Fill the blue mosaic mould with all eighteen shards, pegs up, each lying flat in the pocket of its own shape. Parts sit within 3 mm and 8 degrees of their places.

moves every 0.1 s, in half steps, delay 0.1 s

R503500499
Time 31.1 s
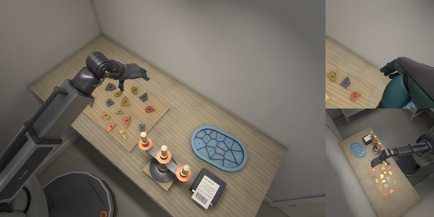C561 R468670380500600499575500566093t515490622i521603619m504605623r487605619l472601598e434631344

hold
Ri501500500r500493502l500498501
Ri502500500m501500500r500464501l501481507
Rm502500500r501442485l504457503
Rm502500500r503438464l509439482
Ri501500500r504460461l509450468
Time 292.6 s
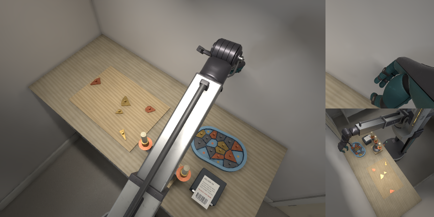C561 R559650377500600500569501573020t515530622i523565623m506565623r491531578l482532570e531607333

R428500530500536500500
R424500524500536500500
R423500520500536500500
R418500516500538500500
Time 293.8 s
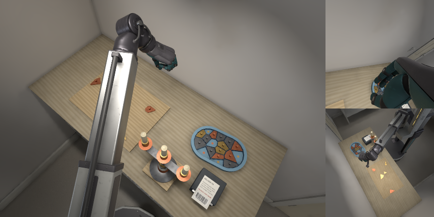C561 R503651385500600501600500498020t515530622i523565623m506565623r491531578l482532570e470609358

R437576505497526503500
R461594509499520504500
R481604512499514502500
R492608512499510502500
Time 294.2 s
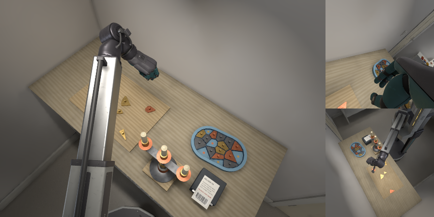C561 R485667385500600500597500474020t515530622i523565623m506565623r491531578l482532570e457622364

R499608510499508502500
R500608506499506502500
R501606504500506500500
R502606501500506500500
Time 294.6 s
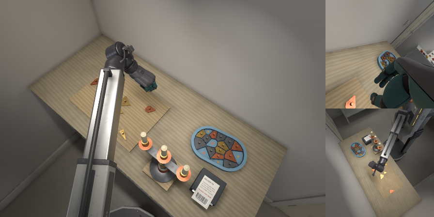C561 R484692387500600500595500468020t515530622i523565623m506565623r491531578l482532570e456643367

R501606496499506502500
R502604494501506503500
R501596496502504501500
R501572496
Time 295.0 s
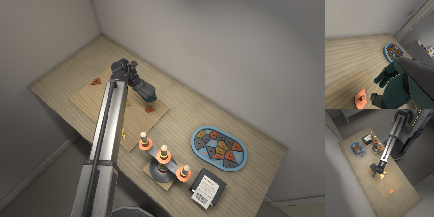C561 R483715387500600500593500463020t515530622i523565623m506565623r491531578l482532570e456664368

R503542499500502500500
R503520499
R503508499
hold
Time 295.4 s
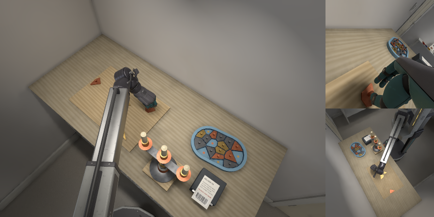C561 R483727386500600500592500462020t515530622i523565623m506565623r491531578l482532570e456674369

hold
hold
R501508498
R500520494
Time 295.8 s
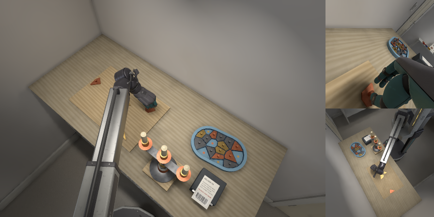C561 R483727386500600500592500462020t515530622i523565623m506565623r491531578l482532570e456674368

R502530494
R501532496
R501526498
R503518499
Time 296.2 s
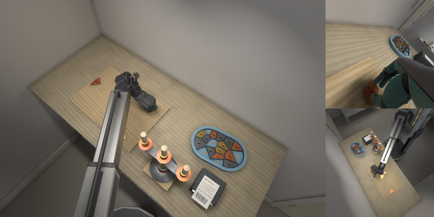C561 R483734385500600500592500462020t515530622i523565623m506565623r491531578l482532570e456679368

R503510499
hold
hold
Rt500505500i500496500m500496500
Rt500506500i500495500m500495500
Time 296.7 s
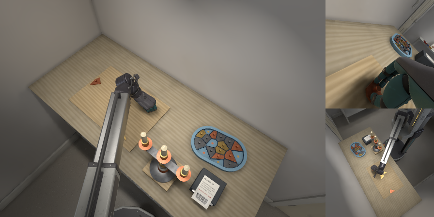C561 R483736385500600500592500462020t515530622i523565623m506565623r491531578l482532570e456682368

Rt500506500i500495500m500495500
Rt500505499i500496499m500495500
Rt500505500i500496499m500495500
Rt500503500m500494500
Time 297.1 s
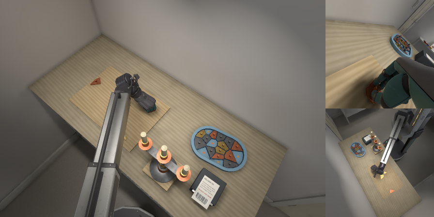C561 R483736385500600500592500462008t515536622i523559622m506559623r491531578l482532570e456682368

Rt500500499i501500500m500500499
Ri500501500
hold
hold
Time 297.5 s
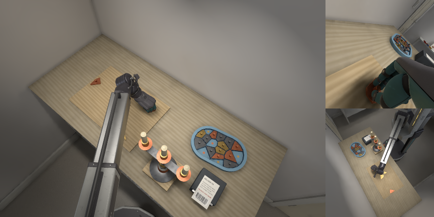C561 R483736385500600500592500462008t515536622i524558622m506559623r491531578l482532570e456682368

Ri500504501
Rt500504499m500498499r500499498l501500499
Rr500499496l501500498
Rl501499497
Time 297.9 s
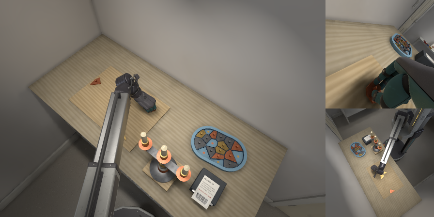C561 R483736385500600500592500462009t516536621i524562623m506559623r491531578l482532569e456682368

Rr500499496l501499497
Rr500499496
hold
R502492501r500500497l501500499
R502478501
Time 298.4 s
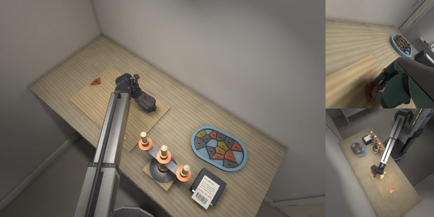C561 R483736385500600500592500462009t516537621i524563623m507559623r492530573l482531565e456682368

R506452502500498500500
R509424503500494500500
R516406510500490500500
R524400517500484500500
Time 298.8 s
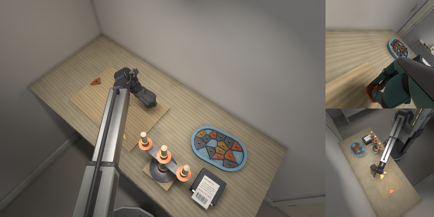C561 R484723386500600500594500465009t516537621i524563623m507559623r492530572l483531565e456673368

R531400521500478500500
R531400520500476500500
R530400517500476500500
R530398513501476498500
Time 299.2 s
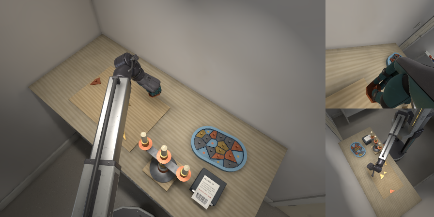C561 R490701391500600500598500480009t516537621i524563623m507559623r492530572l483531565e460653368

R528398510503476499500
R527396507502474501500
R526396505500474500500
R524396504501472498500
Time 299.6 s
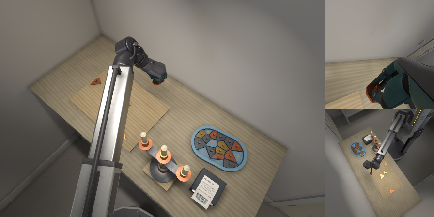C561 R496678393500600500600500500009t516537621i524563623m507559623r492530572l483531565e465634365

R526400505501470498500
R527406503500468500500
R525422507500464500500
R524444511502464501500
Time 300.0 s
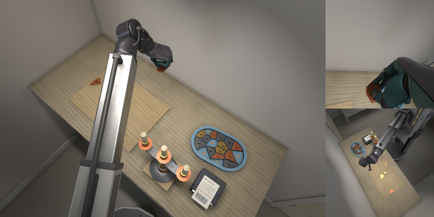C561 R500658394500600500598500520009t516537621i524563623m507559623r492530572l483531565e471614361

R523464514502464501500
R520478516500464500500
R519488517500464500500
R519494519502464501500
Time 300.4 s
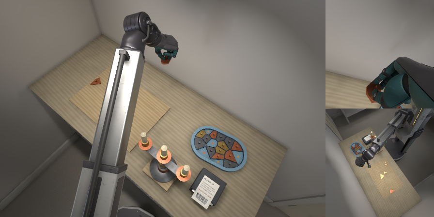C561 R504649397500600499588500547009t516537621i524563623m507559623r492530572l483531565e478606358

R516496516502464501500
R514498514502464501500
R512500513502464501500
R511500510500464500500
